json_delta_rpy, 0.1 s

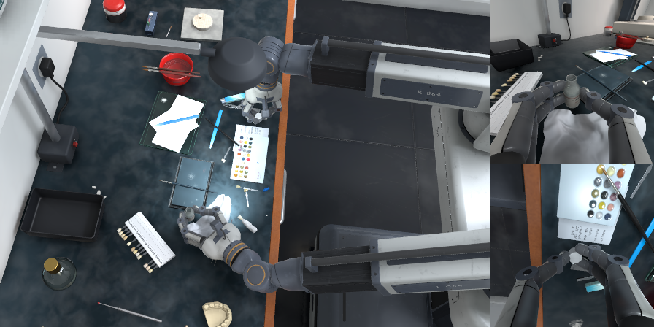R 553 -274 27, 0 0 -100, 99 17 0, 6, tips 0 -11 144, 12 12 146, -12 13 146. L 695 32 34, 72 -62 -30, -66 -75 -4, 16, tips 0 17 145, 12 -16 146, -12 -17 146. Camera 587 490 1180, -1 -47 -88, -99 -9 6

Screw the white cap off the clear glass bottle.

{"right": {"position": {"x": -0.5, "y": -0.1, "z": -2.1}, "rotation": {"roll": 0.0, "pitch": 0.1, "yaw": -0.3}, "grip": 0.00}, "left": {"position": {"x": -0.3, "y": -0.1, "z": -1.6}, "grip": 0.01}}
